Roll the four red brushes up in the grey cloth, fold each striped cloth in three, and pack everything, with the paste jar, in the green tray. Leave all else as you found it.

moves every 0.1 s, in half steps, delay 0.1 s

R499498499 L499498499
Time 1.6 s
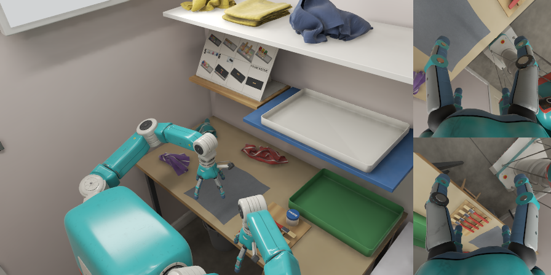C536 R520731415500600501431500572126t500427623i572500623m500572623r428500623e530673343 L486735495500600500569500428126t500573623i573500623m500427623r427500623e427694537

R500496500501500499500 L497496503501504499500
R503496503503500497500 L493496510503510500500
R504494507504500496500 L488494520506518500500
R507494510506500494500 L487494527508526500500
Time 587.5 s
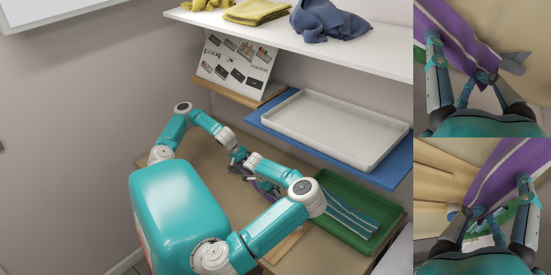C536 R551754504539590520582456538000t500499623i575500622m500512624r425500622e562687431 L525755551540590520416544468000t500493619i585500617m500480622r425500622e457711596

hold
hold
R504496501503498497500 L501496501503498497500
R511494503506496497500 L507494502506496497500
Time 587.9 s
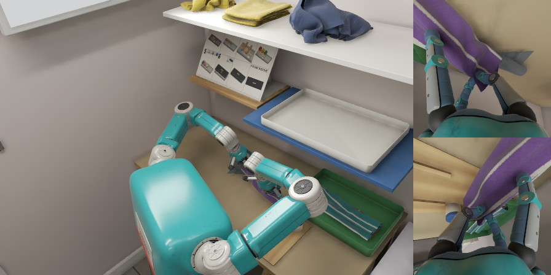C536 R551754505539590520582456538000t500499623i575500622m500512624r425500622e562687432 L526755551540589521417545467000t500493619i585500617m500480622r425500622e457711596

R517490500509496495500 L513492499509496495500
R523490500510494493500 L518490499510494493500
R527492499511494492500 L521490496511494492500
R533490496513494490500 L526490495513494490500
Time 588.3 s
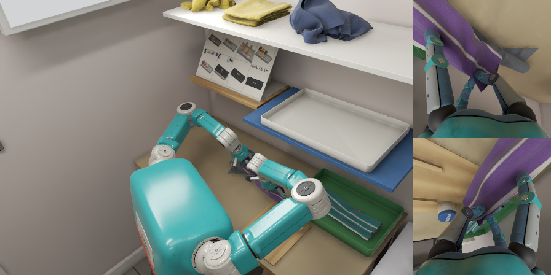C536 R556752506542587528578450538000t500499623i575500622m500512624r425500622e565687428 L529754552542586528420550467000t500493619i585500617m500480622r425500622e463711594

R535490494514494492500 L528490492513492490500
R535492494514492492500 L527492491513492490500
R534494492513492490500 L527494488514492492500
R533494491513494490500 L529494486514494492500
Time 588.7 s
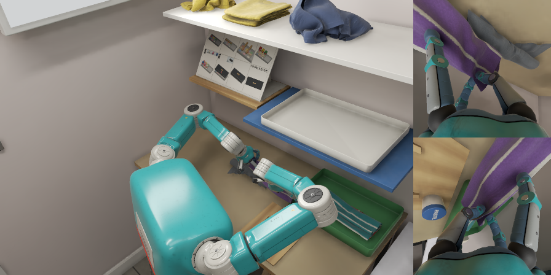C536 R564751505545580539572441537000t500499623i575500622m500512624r425500622e568688420 L535753551546580539425559468000t500493619i585500617m500480622r425500622e472712590

R534496487507496493500 L529496484507496493500
R537496484503496494500 L529496481503496494500
R539496482501496496500 L530496477500496494500e536490474
R541496477501498496500 L534496472500496494500e536478474
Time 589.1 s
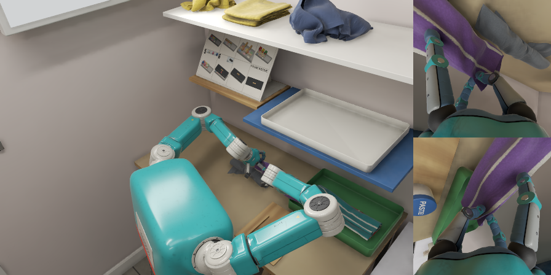C536 R572750503548576544568436536000t500499623i575500622m500512624r425500622e570689413 L542752547548575545430564469000t500493619i585500617m500480622r425500622e480712585

R544496474501498496500 L537494470500496494500
R544498471500498497500 L537496467499498496500
R547496468501498496500 L540496464500498494500
R547496466501498496500 L542496463500496494500e542492460
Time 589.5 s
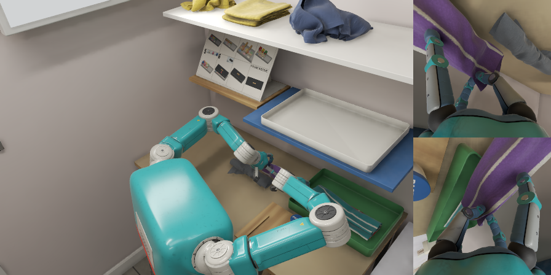C536 R582750497549574546566434537000t500499623i575500622m500513624r425500622e572690404 L551752540550574546433566467000t500493619i585500617m500479622r425500622e489710578

R549496464500498494500 L542496460e542480454
R550496463500498494500 L543496458500498494500e539484454
R550498463501498496500 L546496458500498494500
R550498463500498497500 L546496458500496494500
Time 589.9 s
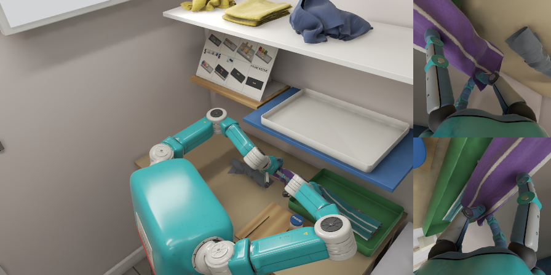C536 R594750489551572547562431538000t500499623i575500622m500513624r425500622e573691394 L561751532551572547436569465000t500493619i585500617m500479622r425500622e498708568

R552498464500498497500 L546496458500496494500
R550496466501498496500 L545496460500498494500
R550496466501498496500 L543496461500498494500
R549498467500496494500e495498472 L543496464499498496500
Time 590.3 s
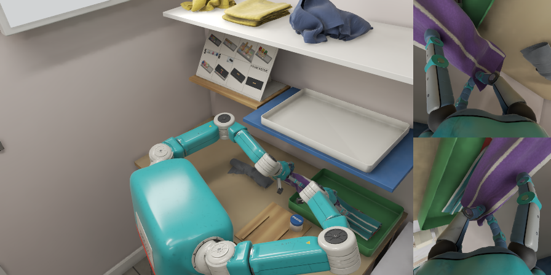C536 R605750482552571548560430538000t500499623i575500622m500513624r425500622e572692386 L571751523552570549439571464000t500493619i585500617m500479622r425500622e505708558

R550498468 L546498464497498497500
R551496470499498499500 L547498463499498499500
R553500468497500503500 L547498463497498500500
R554502467497500503500 L549500464
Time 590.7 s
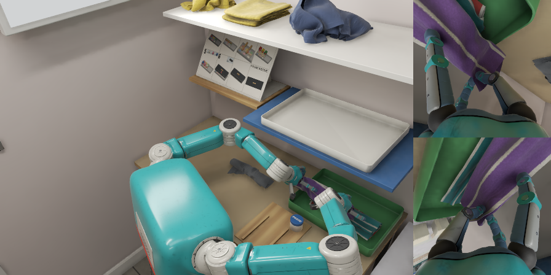C536 R617750475552570549558429540000t500499623i575500622m500513624r425500622e571692382 L582751515552570549441571462000t500493619i585500617m500479622r425500622e510709546

R550504471 L544502468497498500500
R544506477497498500500 L540504472496498501500
R533508485493498504500 L531508481493498504500
R523510492491500508500 L523510489491500505500
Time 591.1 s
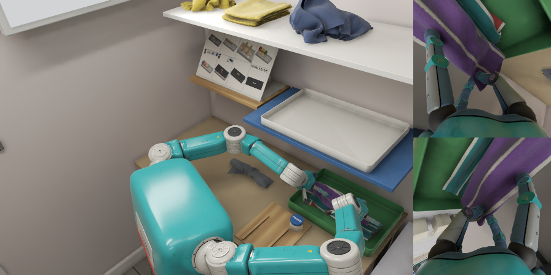C536 R628752469551572547559431542000t500499623i575500622m500513624r425500622e572694381 L592753509550572548441569458000t500493619i585500617m500479622r425500622e513710535

R516512496491500508500 L516512493490500507500
R513514496491500508500 L510514496491500508500
R507510499494500508500 L506512497493500507500
R501506501496500504500 L501508499494502506500
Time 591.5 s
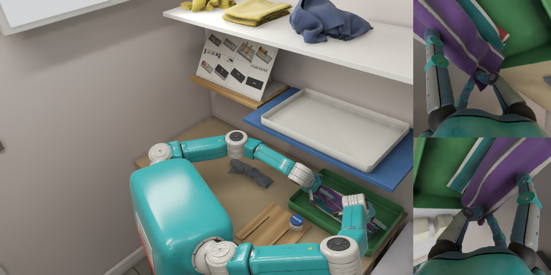C536 R631756468545578542563438547000t500499623i575500622m500513624r425500622e573695385 L595756508546578543437562454000t500493619i585500617m500480622r425500622e514712531

R499502501497500503500 L500502500
L499498501500500500500
R499498499
hold
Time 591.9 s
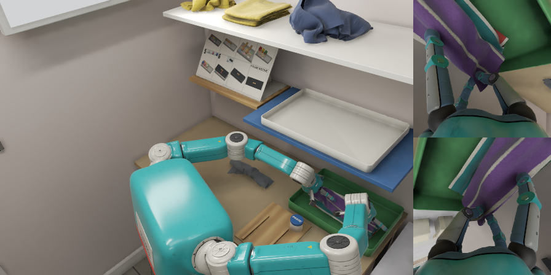C536 R632757469544580541565440548000t500499623i575500622m500513624r425500622e573696386 L595758508545580541436560453000t500493619i585500617m500480622r425500622e514713531

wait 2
L499496499
hold
R500498500 L499498499499500501500
R501502501497500503500 L500502500497500503500
R503506506494500506500 L501506501494500506500
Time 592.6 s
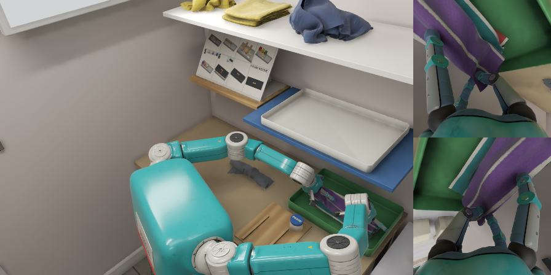C536 R632757468543580541565441548000t500499623i575500622m500513624r425500622e573696387 L595758508544580541435560453000t500493619i585500617m500480622r425500622e514713531

R506508506491500508500 L504508504491500508500
R508510509490500510500 L506510506491500508500
R510512510493502510500 L507512507491500508500
R511512512493502510500 L510512510493500507500
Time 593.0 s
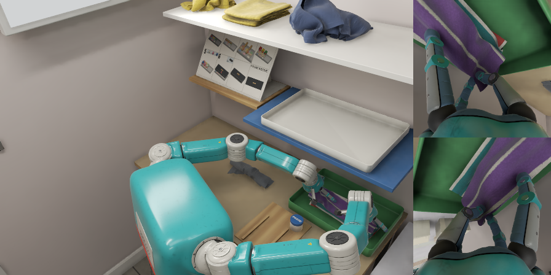C536 R633760470538585535568448551000t500499623i575500622m500513624r425500622e574699393 L596761509539585536432553449000t500493619i585500617m500480622r425500622e514714529

R512512513493502510500 L511512512496500507500
R514512514496502507500 L514512512496500504500
R514512514497504506500 L514510512496500504500
R512508513499504504500 L511508512
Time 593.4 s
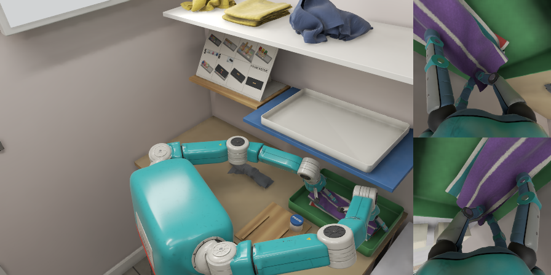C536 R636764473533589531573455552000t500499623i575500622m500512624r425500622e575703401 L599764511535588532430547447000t500493619i585500617m500480622r425500622e515716525

R511506512499504504500 L510504510
R510504507 L507502507500500500500
R506502506499502501500
R503500503
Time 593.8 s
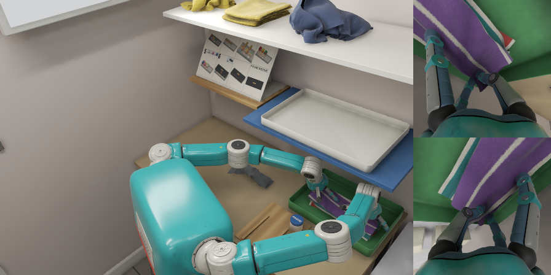C536 R639766475531590529575458551000t500499623i575500622m500512624r425500622e575705406 L601766513534589531429546447000t500493619i585500617m500480622r425500622e515716522

L497496500
hold
hold
hold
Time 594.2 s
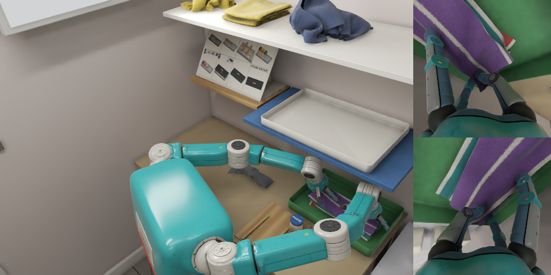C536 R639766476531591529575458551000t500499623i575500622m500512624r425500622e575706407 L601766513534589531429546447000t500493619i585500617m500480622r425500622e515716522

hold
Rt500513490i502500499m500477485r498500499 Lt500494495m500518491r498500499
Rt500497497i510500495m500493493r490500495 Lt500511502i504500497m500507497r491500495
Rt500478501i512500494m500511499r485500492 Lt500530505i510500492m500494501r483500490
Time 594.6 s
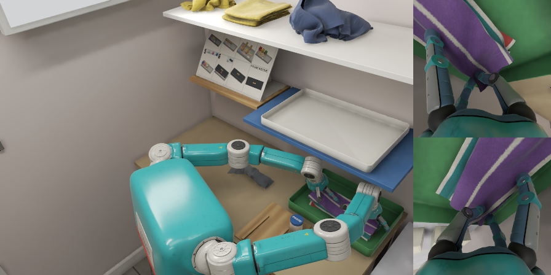C536 R639766476531591529575458551000t500498623i576500622m500512624r424500622e575706407 L601766513534589531429546447000t500494619i585500617m500480622r424500621e515716522

Rt500472501i514500491m500519500 Lt500533505i509500493m500488502
Rt500476501i510500493m500521502r490500493 Lt500523501i508500494r489500493
Rm500513501r493500494 Lt500513499i506500495r493500494
Rm500505500 Li503500497
